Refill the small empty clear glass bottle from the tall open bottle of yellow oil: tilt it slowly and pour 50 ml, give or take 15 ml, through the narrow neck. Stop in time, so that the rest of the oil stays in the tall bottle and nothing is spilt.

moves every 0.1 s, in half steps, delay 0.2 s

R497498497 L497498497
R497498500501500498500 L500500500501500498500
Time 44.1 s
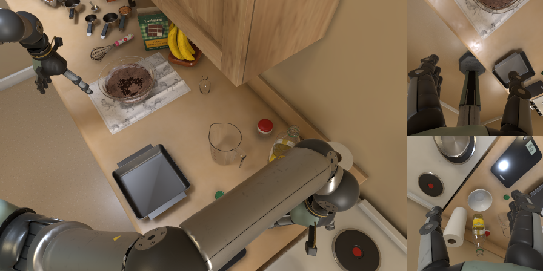C560 R553680290499600500401499517126t500425645i523574647m500574647r477574647e484594255 L383679397499600500599501483126t500576645i523426647m500426647r477426647e320593353

R495500503504502498500 L505502504501500496500
R492504509507504495500 L511506509501498493500
R493510515511508493500 L520508517501498490500
R492514525515510492500 L531512526502496486500
R492520532517512488500 L541518535504496480500
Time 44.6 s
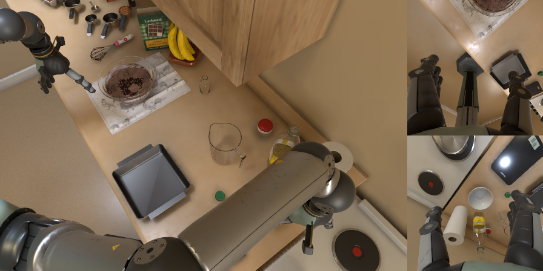C560 R552681292502600505402501520126t500425645i523574647m500574647r477574647e484596250 L386680399504600500599496484126t500576645i523426647m500426647r477426647e320595355

R489524538523516485500t500501500i500499500m500499500r500499500 L548522543505496475500
R487526544526516485500t500500499i500500499m500500499r500500499 L552524546505494473500
R486526548527516483500t500502501i500499500m500499500r500499500 L558526549506494471500
R487528549528518482500t500500499 L560526550506494471500
R487528549528518482500t500501500 L558526549505494473500
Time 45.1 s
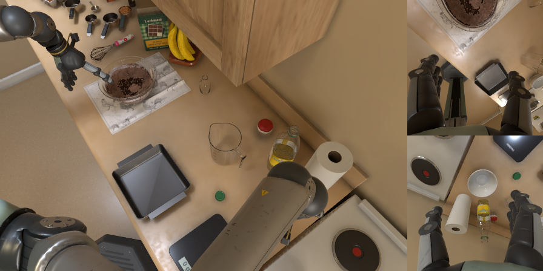C560 R550688305518596524407508535126t500425645i523573646m500573646r477573646e485606233 L401686411526597504596475488126t500576645i523426647m500426647r477426647e319606363

R487528549527518483500 L558526549505494473500
R487528549528518485500 L560528550506494471500
R487530549530518483500 L560526550506494471500
R486528548528518482500i500499500m500499500r500499500 L558526549506494471500
R485528550528518482500i500499500m500499500r500499500 L560526550506494471500
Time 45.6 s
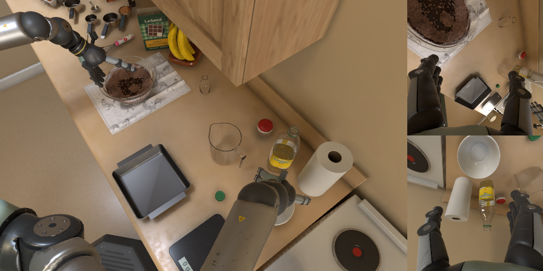C560 R548697321540581544417511555126t500427645i523573647m500573647r477573647e486618224 L421695427551585510586450492126t500576645i523426647m500426647r477426647e323621370

R486530551528518482500 L557526547506494471500
R488530552527516483500 L551524542506494474500
R488528552527516483500t500501500 L543520536505496478500
R487528549528518482500 L535514527504496483500
R487528547527518483500 L524508518503496487500
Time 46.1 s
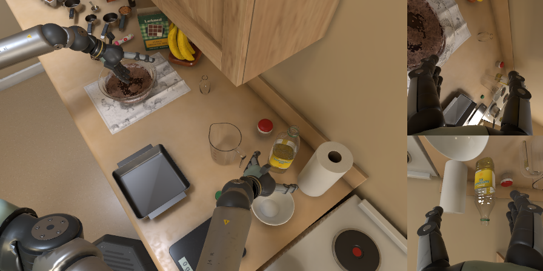C560 R546705335558562553428508569126t500427645i523571647m500571647r477571647e491627227 L435701438567573515574433493126t500576645i523426647m500426647r477426647e330638372

R490524544523516485500 L512504510502498491500
R489520538520512485500i500499500m500499500r500499500 L505502504
R490516528516510487500
R493510518512508492500
R495504512508504496500
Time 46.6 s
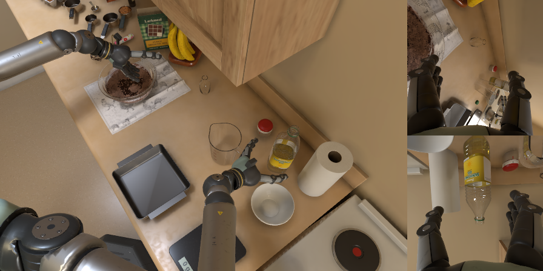C560 R544711346572543554439501579125t500428645i523571647m500571647r477571647e499636238 L439703442572568517569428494126t500576645i523426647m500426647r477426647e334643371

R496502505504502498500
hold
hold
hold
hold
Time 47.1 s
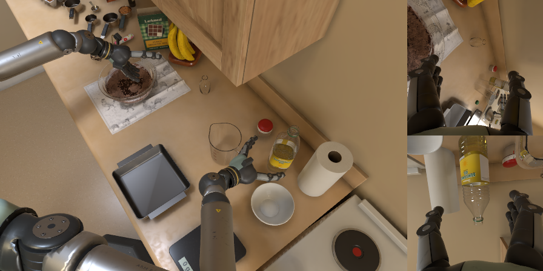C560 R543712348574539554441500581125t500428645i523570647m500570647r477570647e500638240 L439703441572568517569428494126t500576645i523426647m500426647r477426647e334643371

hold
R496494499 L495496493
hold
hold
R497496497 L495498496
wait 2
R503504503
R511514509t500501500i500499500m500499500r500499500
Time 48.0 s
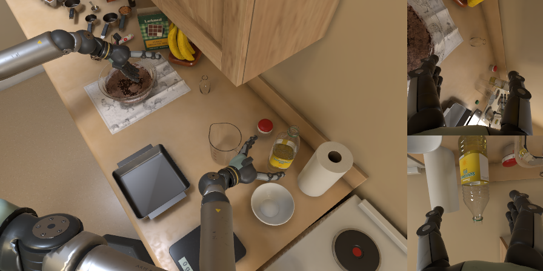C560 R543712348574539554441500581125t500428645i523570647m500570647r477570647e500638240 L439703441572568517569428494126t500576645i523426647m500426647r477426647e333642371

R523528519t500503501
R537542531t500501500
R548554540t500501500 L497498497
R554558542t500508502i500496501m500496501r500496501
R552552541t500500499i500500499m500500499r500500499
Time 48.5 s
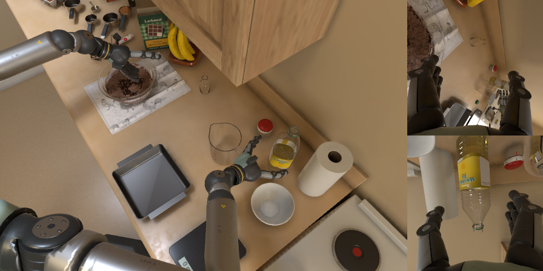C560 R550720354574539554441500581122t500429645i523569647m500569647r477569647e504645249 L439703441572568517569428494126t500576645i523426647m500426647r477426647e333642371

R547542537t500502500i500497500m500497500r500497500
R540530530t500502498i500497499m500497499r500497499
R530522523t500503499i500496500m500496500r500496500
R521512515i500496500m500496500r500496500
R512506507t500503500i500496500m500496500r500496500
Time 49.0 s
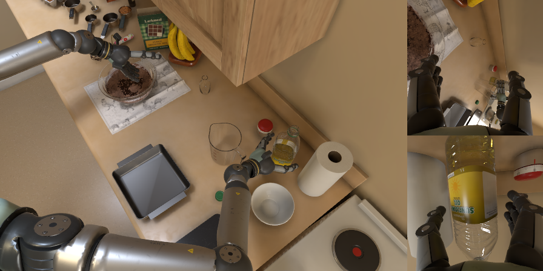C560 R564733364574539554441500581114t500433645i523565647m500565647r477565647e506656261 L439703441572568517569428494126t500576645i523426647m500426647r477426647e333642372

R504500501t500501501i500499500m500499500r500499500
R498498499t500509502i500495501m500495501r500495501
Rt500501500i500499500m500499500r500499500
Rt500503500i500496500m500496500r500496500
Rt500501499i500497500m500497500r500497500
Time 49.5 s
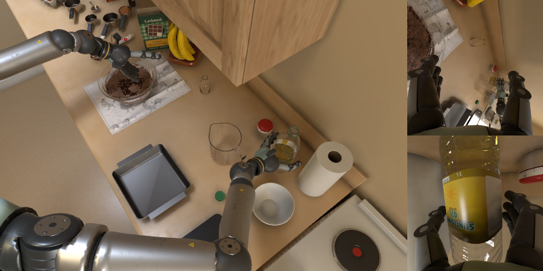C560 R567735366574539554441500581105t500438646i523561647m500561647r477561647e506657263 L439702441572568517569428494126t500576645i523426647m500426647r477426647e333642372

Rt500502499i500496499m500496499r500496499
Rt500503500i500496500m500496500r500496500
Rt500503500i500496500m500496500r500496500
Rt500503500i500495500m500495500r500495500
Rt500503500i500495500m500495500r500495500
Rt500504500i500495500m500495500r500495500
Rt500504500i500495500m500495500r500495500
Rt500504500i500495500m500495500r500495500
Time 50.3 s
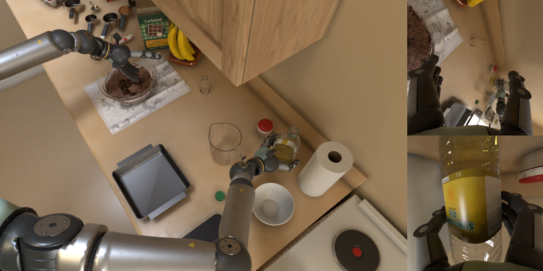C560 R567735366574539554441500581090t500443645i523551647m500551647r477551647e506657263 L439702441572568517569428494126t500576645i523426647m500426647r477426647e333642372

Rt500504500i500495500m500495500r500495500
Rt500504500i500495500m500495500r500495500
Rt500505500i500501500m500495500r500495500
Rt500500499i500501500m500501500r500495500
Rm500501500r500495500
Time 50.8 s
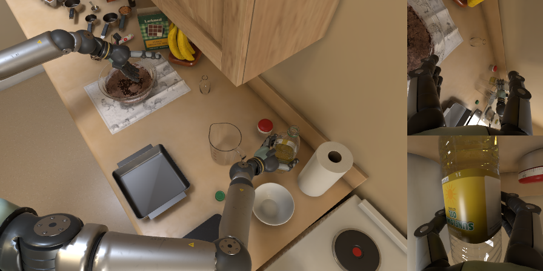C560 R567735366574539554441500581081t500447645i523546647m500546647r477544647e506657263 L439703441572568517569428494126t500576645i523426647m500426647r477426647e333642372

Rr500495500
Rr500499500
Rt500514500i500494500m500494500r500495499
Rt500525499i500489500m500489500r500490499
Rt500532496i500484499m500484499r500485498
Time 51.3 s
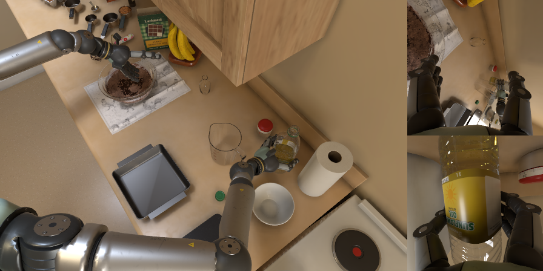C560 R567735366574539554441500581080t500448644i523547647m500546647r477540647e506657263 L439703441572568517569428494126t500576645i523426647m500426647r477426647e333642372

Rr500485498
Rt500528495i500483498m500482498r500483497
Rt500526496i500483498
Rr500484498
hold
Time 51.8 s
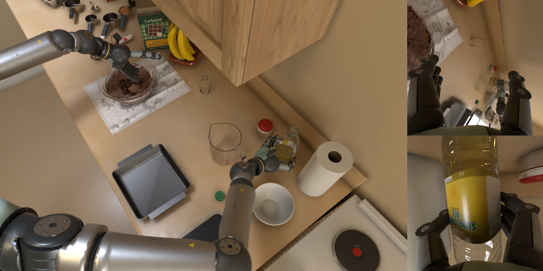C560 R567735366574539554441500581069t500456644i523544646m500543646r477537646e506657263 L439702441572568517569428494126t500576645i523426647m500426647r477426647e333642372

R497494497
R497490497
R497480497
R497464497r500488498
R497448500
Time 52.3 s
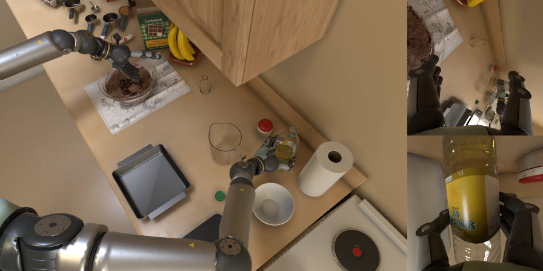C560 R566734366574540554441500581067t500457644i523543646m500542646r477534646e506656262 L439703441572568517569428494126t500576645i523426647m500426647r477426647e333642372

R495438503498500496500i500483498r500494499
R491434511494498495500
R489434522491496492500
R485438534489494491500
R480444546485494487500
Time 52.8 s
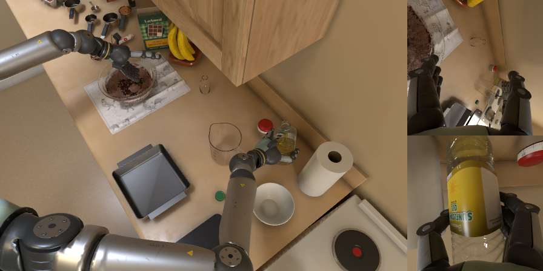C560 R566719369575539554440505580064t500458644i523543646m500540646r477531646e506652259 L439702441572568517569428494126t500576645i523426647m500426647r477426647e333642372

R477448556482492485500
R473456564478490482500
R469462568478490482500
R465472570478492482500
R460478576478492482500e494524579
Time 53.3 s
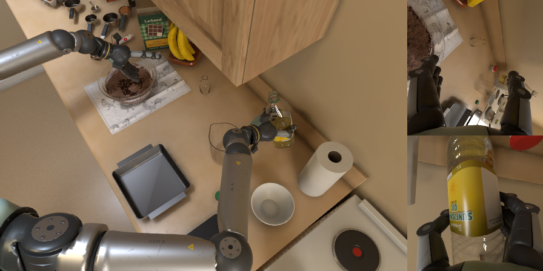C560 R560707386576538553436528571064t500458644i523543646m500540646r477531646e506656269 L439703441572568517569428494126t500576645i523426647m500426647r477426647e333642372

R456490581480492483500
R451496587482492485500
R445508587480492486500
R447510586482492485500
R448512584482492485500
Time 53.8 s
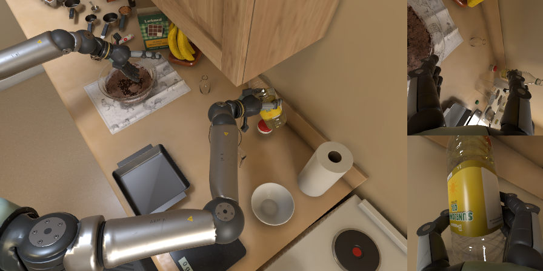C560 R549707409577537552437550559064t500459644i523544646m500540646r477532646e503663291 L439703441572568517569428494126t500576645i523426647m500426647r477426647e333642372

R450516576482492485500
R452522564480492483500
R460528548480492483500
R466534534478490482500
R472540521478490482500
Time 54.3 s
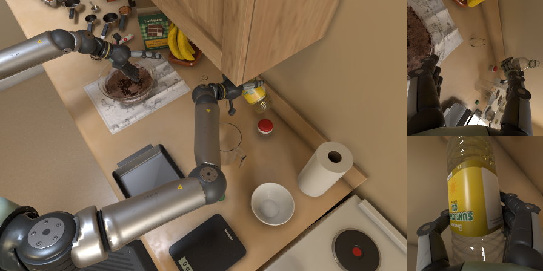C560 R537713429579535551442569543064t500459644i523544646m500540646r477532646e494667312 L439703441572568517569428494126t500576645i523426647m500426647r477426647e332642372

R475546511477490481500
R479550503476490482500
R479550501476490482500
R479548501477490481500e471510535
R480544502478492482500
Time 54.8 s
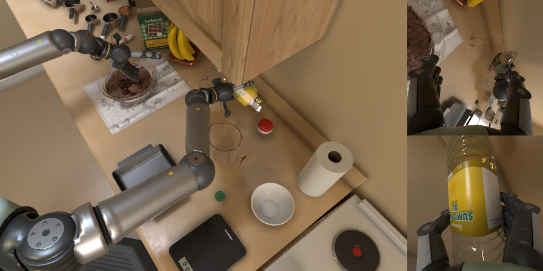C560 R531727433579532552451585521064t500459644i523544646m500541646r477532646e488670320 L439702441572568517569428494126t500576645i523426647m500426647r477426647e333642372

R483534502482494485500
R486530498486494488500
R490520497489496491500
R493510496492498494500
R494502498495498496500
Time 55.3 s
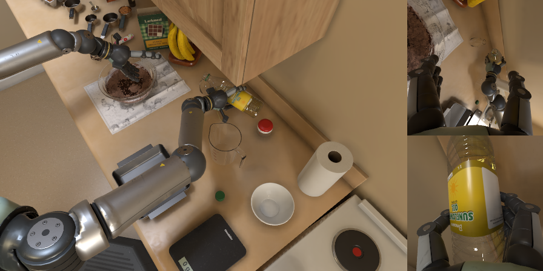C560 R528738434580530552462592505064t500459644i523544646m500541646r477532646e482673325 L439703441572568517569428494126t500576645i523426647m500426647r477426647e333642372

hold
hold
R495494496498500499500
hold
R497492497
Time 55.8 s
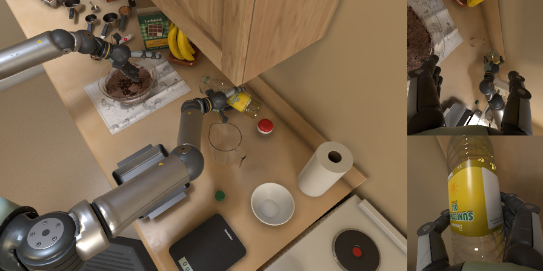C560 R527739434580530552463593503064t500459644i523544646m500541646r477532646e482673326 L439703441572568517569428494126t500576645i523426647m500426647r477426647e333642372

R499492502497502500500
R499490507496504499500
R501490511493506499500
R501488514493508499500
R501488514493508499500
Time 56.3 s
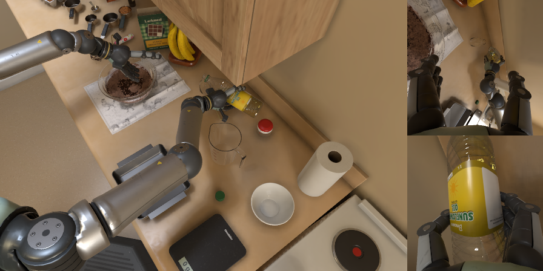C560 R528739436581532549463593501064t500459644i523544646m500541646r477532646e479674329 L439703441572568517569428494126t500576645i523426647m500426647r477426647e333642372

R500490513493508499500
R501490506494506498500
R497492500496502499500
hold
hold
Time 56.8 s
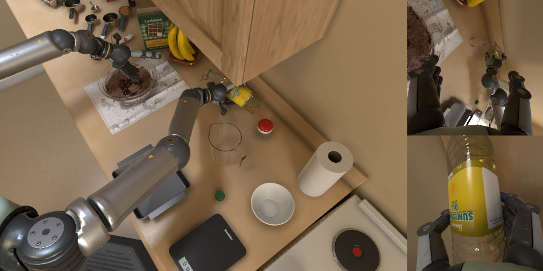C560 R529738440584534543464593498064t500459644i523544646m500541646r477532646e472676334 L439703441572568517569428494126t500576645i523426647m500426647r477426647e333642372

hold
hold
hold
hold
R495492493
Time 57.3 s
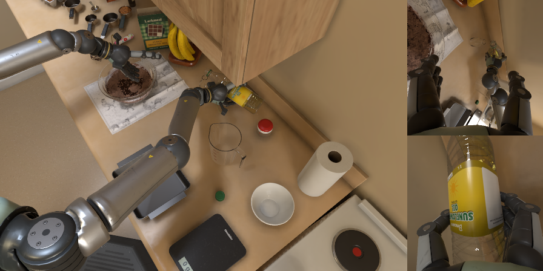C560 R529738440584534543463593498064t500459644i523544646m500541646r477532646e472676334 L439703441572568517569428494126t500576645i523426647m500426647r477426647e333642372

R495490493
hold
hold
hold
R495496496
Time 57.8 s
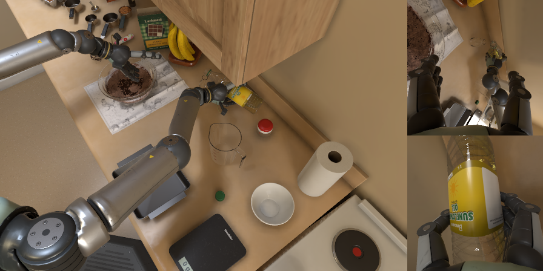C560 R529737439584534543463593498064t500459644i523544646m500541646r477532646e473675334 L439703441572568517569428494126t500576645i523426647m500426647r477426647e333642372

R498498496498500496500
R498500496495500493500
R498500496495500491500
R498498496493500489500
R501496496492500488500
